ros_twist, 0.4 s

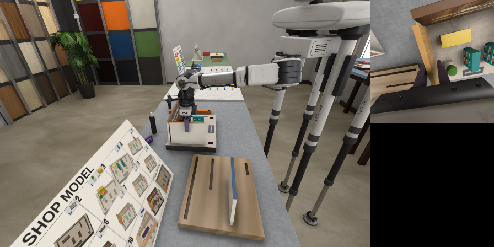R 780 87 123, 0 0 -100, -34 -94 0, 24. Base. Camera 909 786 549, -14 -86 -49, -98 19 -5

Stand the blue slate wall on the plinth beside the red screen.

twist: {linear: {x: -0.002, y: 0.006, z: 0.080}, angular: {x: 0.01, y: 0.00, z: 0.04}}
gripper: {position: 0.040}
cmd_vel: {linear: {x: 0.000, y: 0.000}, angular: {z: 0.000}}
